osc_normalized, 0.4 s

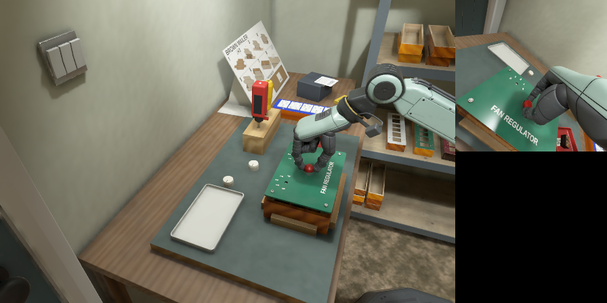R 261 404 129, 1 3 -100, 40 92 3, 8, tips 21 36 148, 21 73 150, 9 54 75, -13 52 67. Base. Camera -342 648 649, 80 -5 -60, -10 -99 -6

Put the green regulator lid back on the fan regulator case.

[-0.002, -0.003, -0.042, 0.000, 0.000, 0.000, 1.00, 0.000, 0.000, 0.000, 0.000, 0.000, 0.000, 0.000, 0.000, 0.000, 0.000, 0.000, 0.000, 0.000, 0.000, 0.000]
